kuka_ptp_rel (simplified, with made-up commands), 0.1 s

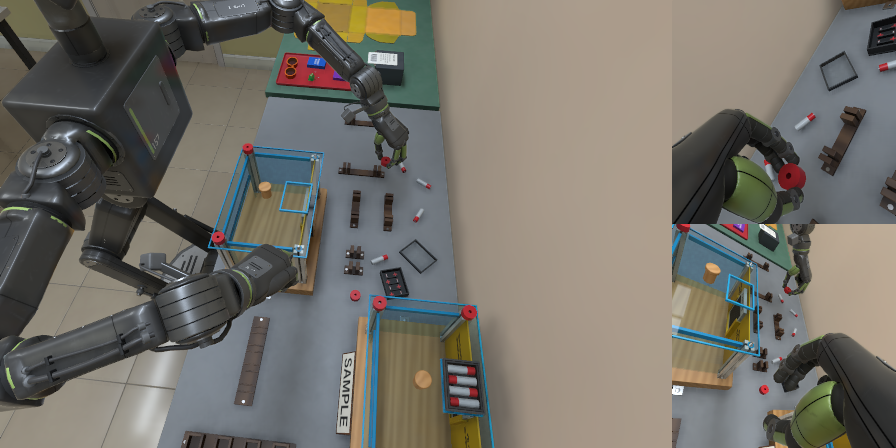R joints 86 86 -72 108 122 -71 -43, 394 -326 312, 4 8 -100, 43 90 9, 33, tips 14 22 124, 23 71 125, 7 71 125, -10 40 66, -22 39 60. L joints 89 37 -105 79 82 -38 15, 614 157 141, 1 0 -100, -85 53 0, 20, tips 14 -26 124, 25 -61 127, 7 -62 125, -10 -42 57, -22 -41 51. Torso joints 448. Base. Camera 519 -572 892, -3 55 -83, 100 10 3

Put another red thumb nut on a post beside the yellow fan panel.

L: PTP_REL {A1 1.53, A2 2.13, A3 0.24, A4 5.64, A5 -1.65, A6 -1.38, A7 2.28}
L: GRIP(5.2)
L: SET_thumb({thumb_x 0.9, thumb_y 0.7, thumb_z 0.0})
L: SET_ring({ring_x -0.9, ring_y -1.5, ring_z -1.2})
